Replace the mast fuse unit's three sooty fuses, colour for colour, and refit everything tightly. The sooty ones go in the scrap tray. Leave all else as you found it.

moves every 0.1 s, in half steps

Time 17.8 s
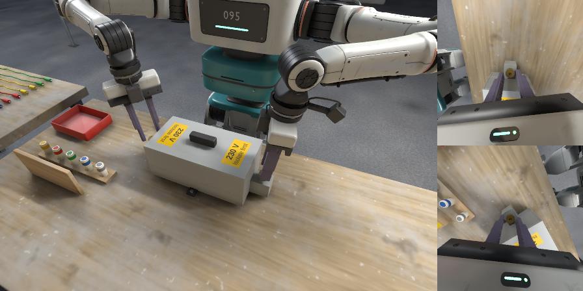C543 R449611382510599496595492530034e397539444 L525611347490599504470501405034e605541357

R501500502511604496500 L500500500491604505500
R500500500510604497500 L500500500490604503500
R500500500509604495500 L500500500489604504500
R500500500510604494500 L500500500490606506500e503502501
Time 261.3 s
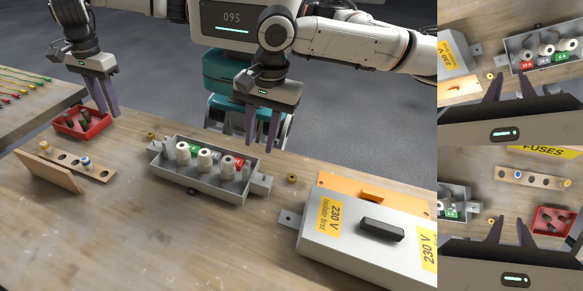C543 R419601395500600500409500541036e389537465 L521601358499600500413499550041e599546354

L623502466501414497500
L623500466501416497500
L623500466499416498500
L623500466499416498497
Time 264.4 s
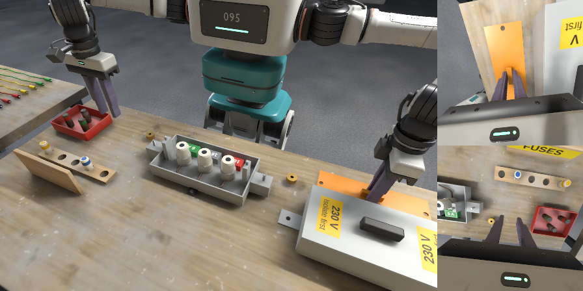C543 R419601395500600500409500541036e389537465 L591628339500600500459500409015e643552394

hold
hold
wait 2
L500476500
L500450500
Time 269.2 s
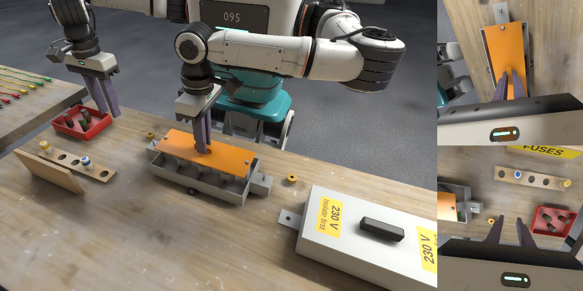C543 R419601395500600500409500541036e389537465 L487608364500600500459500409013e561545350

hold
hold
hold
L500486500
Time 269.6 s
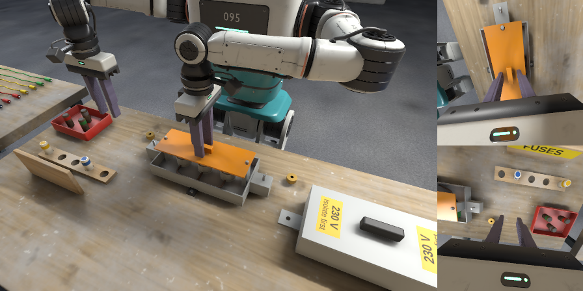C543 R419601395500600500409500541036e389537465 L487608364500600500459500409038e561545350

L500464500
L509440495
L523422484
L548434468
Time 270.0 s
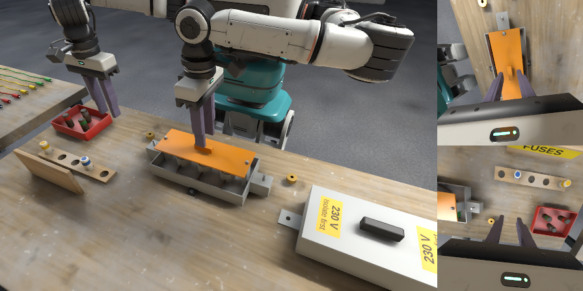C543 R418601395500600500409500541036e389537465 L490596363500600500459500409038e563540350

L578466451
L594490439
L599500436
L599502436501500497503
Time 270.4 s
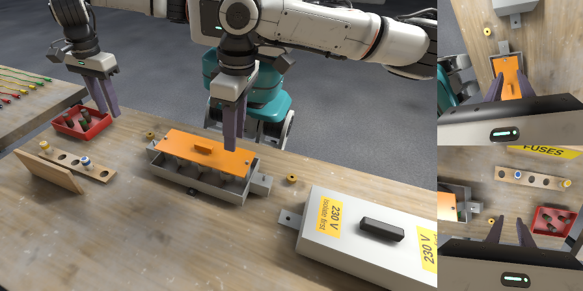C543 R419601395500600500409500541036e389537465 L508592351499600500459500409038e582540350

L599500436
L599500436e585504523
L599500436
L599500436499500498504
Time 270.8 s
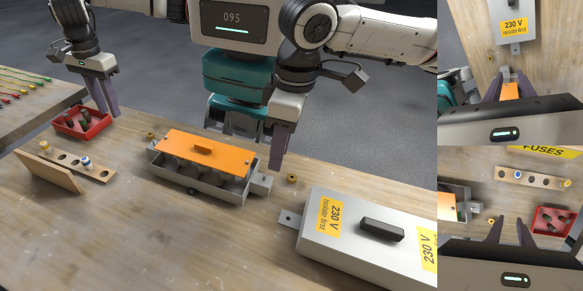C543 R419601395500600500409500541036e389537465 L530592337500600500459500409041e601542355

L599500436
L599500436
L599500436
L598500437
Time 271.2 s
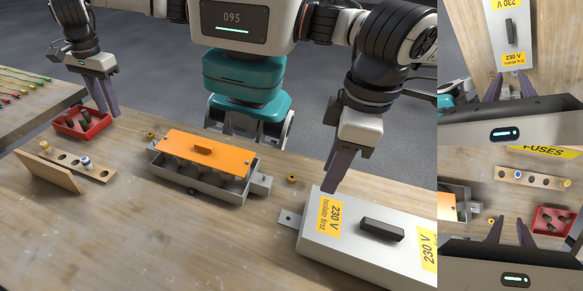C543 R419601395500600500409500541036e389537465 L552592323500600500459500409042e614545361

L597500435
L589510442
L574524453
L550534467
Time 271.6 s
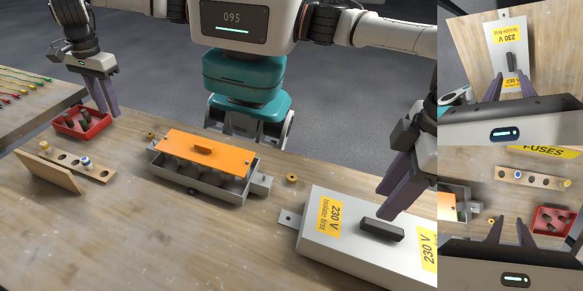C543 R419601395500600500409500541036e389537465 L570594312500600501459500409042e619547365

L522536485
L503528498
hold
hold
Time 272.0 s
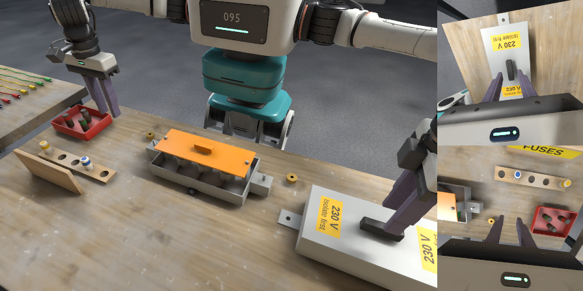C543 R419601395500600500409500541036e389537465 L574600309500600500459500409042e620549366

hold
hold
hold
L499518498e505500504
L501536497e505502504
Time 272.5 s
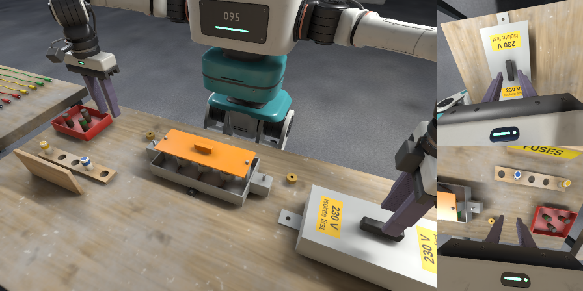C543 R419601395500600500409500541036e389537465 L574603308501600500459500409042e621548366

L502544499
L500540500
L500530500
L500522500
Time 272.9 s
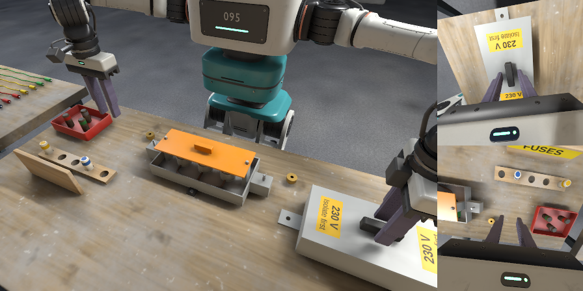C543 R419601395500600500409500541036e389537465 L575610308501600500459500409042e621550366

L500512500
hold
hold
L500500500501500502460
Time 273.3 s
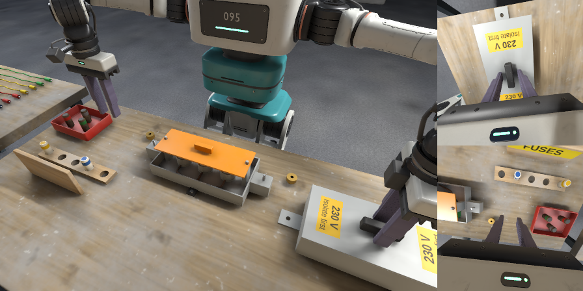C543 R419601395500600500409500541036e389537465 L574611308500600500459500409042e621551366

L500500500501500502460
L500500500500500500460
hold
L500500500500500500475
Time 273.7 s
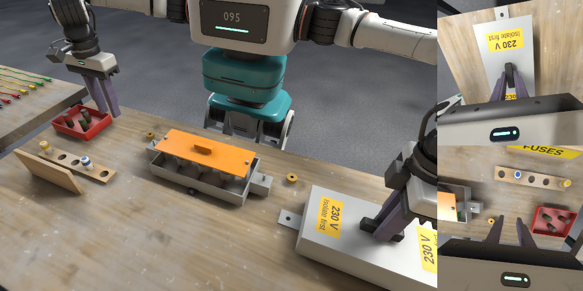C543 R419601395500600500409500541036e389537465 L575611308500600500459500409020e622551367

hold
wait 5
L500474500
L500444500
L497410499
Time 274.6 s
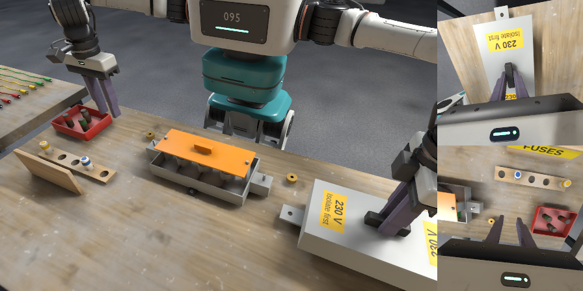C543 R419601395500600500409500541036e389537465 L575604308500600501459501409020e621549366

L496390500
L481388511
L461400525
L431434544e473472485
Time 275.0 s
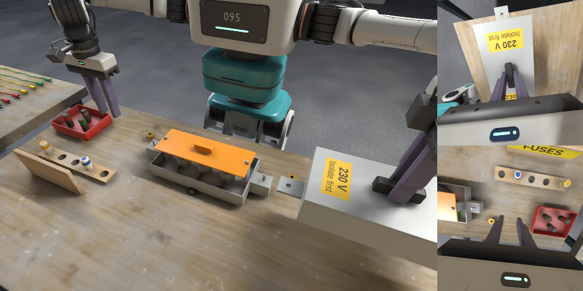C543 R419601395500600500409500541036e389537465 L569581312500600500459500409020e617543363

L406470561e475470489
L394492568e471476486
L392498569e461480481
L390500570e454474480
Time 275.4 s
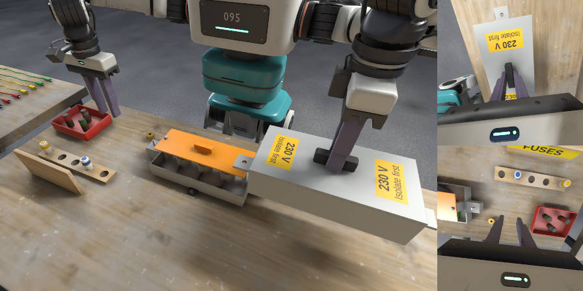C543 R419601395500600500409500541036e389537465 L549580325500600500459500409020e610538360

L391498572e445468481
L391498572e435470480
L390500570e425476478
L390500570e416480479
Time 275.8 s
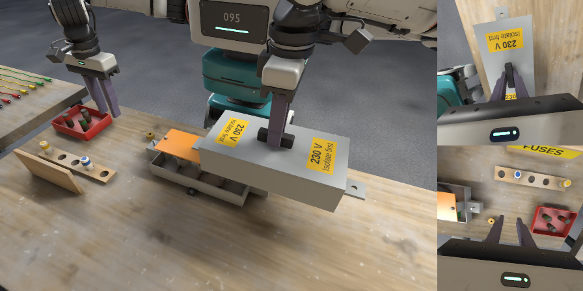C543 R419601395500600500409500541036e389537465 L522580342501600500459500409020e596531355

L390500570e410478485
L390498570
L390498570
L392502569
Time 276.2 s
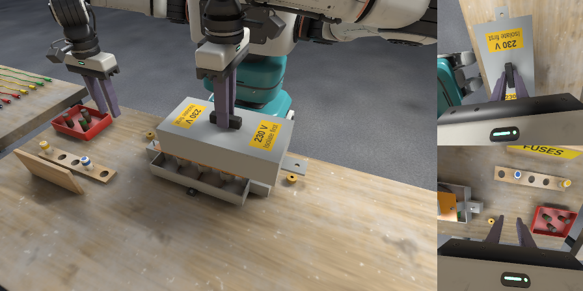C543 R419601395500600500409500541036e389537465 L498580357501600500459501409020e574527353

L403512565
L438542540
L477572516
L498570501
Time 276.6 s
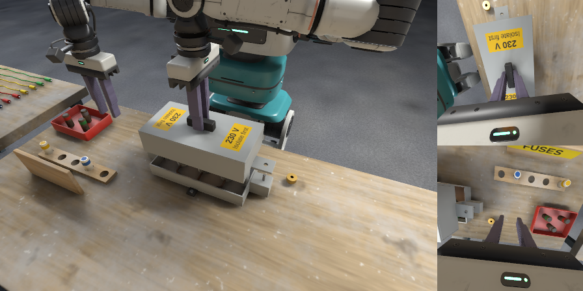C543 R419601395500600500409500541036e389537465 L487591365500600500459500409020e561529353

L502546499500500500500
L500520500
hold
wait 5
L500500500
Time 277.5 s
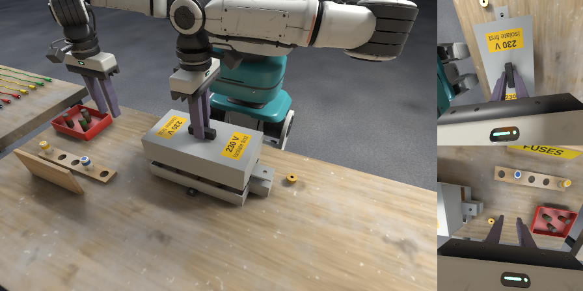C543 R419601395500600500409500541036e389537465 L487595364500600500459500409020e561533352

L500502500
L502508499e504498500
L502514499e502500499
L500516500
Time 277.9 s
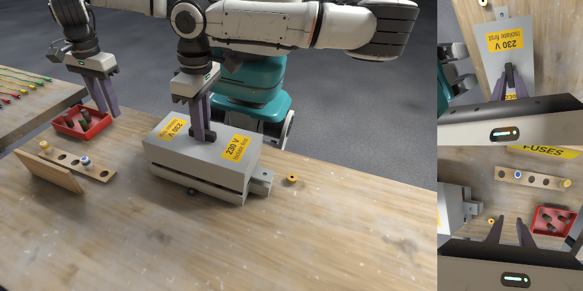C543 R419601395500600500409500541036e389537465 L487597364500600500459500409020e561533352

L501516502
L499516503
L500514500
hold
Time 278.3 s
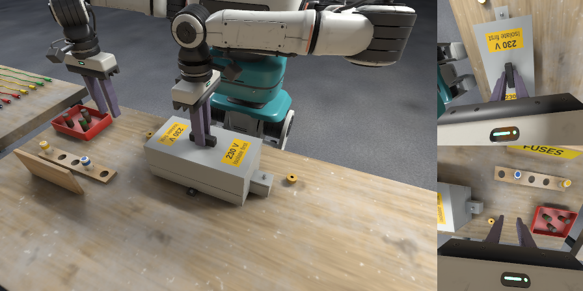C543 R419601395500600500409500541036e389537465 L487601364500600500459500409020e561535351

hold
L500500500
hold
R504500500500498500508 L500502500500500500524
R525500507500486500500
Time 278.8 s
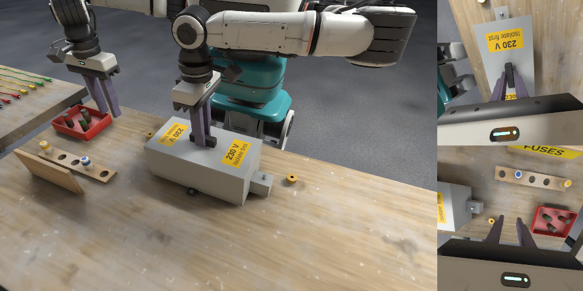C543 R419601395500600500408500539037e389537465 L487601364500600500459500409020e561535351

R553500511500470500500 L500498500
R584506518500452500500 L502474499
R601516523500440500500 L506450499500492500500
R577548518500454500500 L527452494500460500500
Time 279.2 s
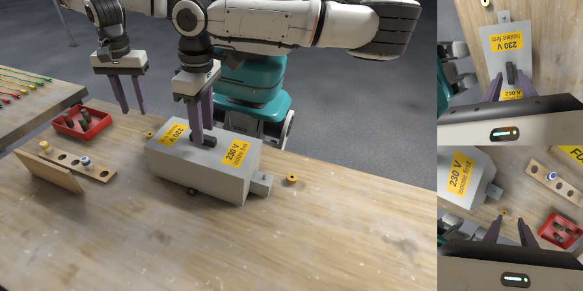C543 R437604400499600499400499503044e391537460 L488595364500600500465500406044e562532352

R540574509502476499500e501524478 L550468490500426500500
R515570503502490499500e498522489 L562484487500406500500
R505546501 L566494487500400500500
R501522502 L569500488500400500500e569482508
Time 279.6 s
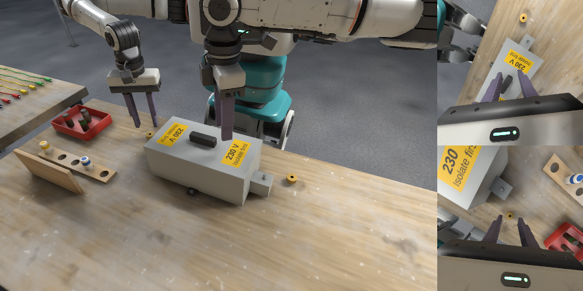C543 R441617400499600500400499496044e391541456 L502592361499600500533500406044e575529352

L567500489499400498500
R499500498 L566500487499400498500
L566500487502400499500
L568500486502398499500
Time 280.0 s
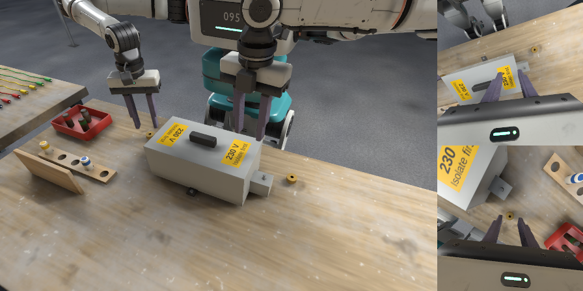C543 R441617400500600500400500497044e391542456 L517592359500600500589500455044e590527355

L568498486500398500500
L566500487499400498500e565498525
L566500487499400498500e562500527
L566504487500400500500e563508529
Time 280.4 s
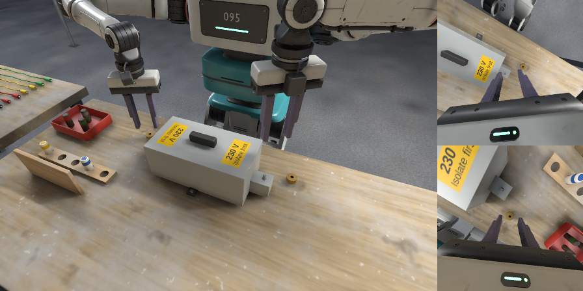C543 R441617400500600500400500497044e391542456 L532592356499600500596501529044e605527361

L565512485502402499500
L562536487502408499500
L554564490501418497500
L533588493499450498500
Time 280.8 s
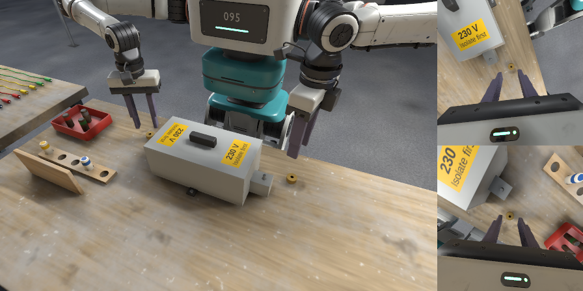C543 R441617400500600500400500497044e391542456 L544602353500600500559500581044e617534366

L512596497499482498500
L503578501
L500550500500500500500e498508497
L500522500
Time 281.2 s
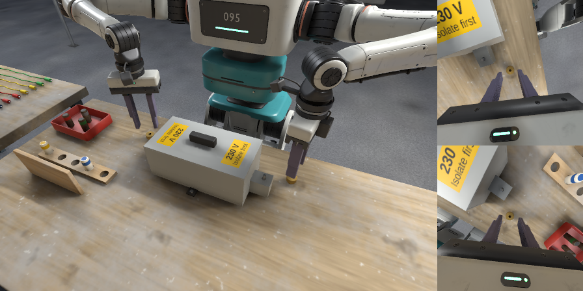C543 R441617400500600500400500497044e391542456 L545617354500600501556499583044e618539365

hold
hold
L500500500
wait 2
R501516502500502500500 L500516500500502500500
R501532502500504500500 L498532501500506500500
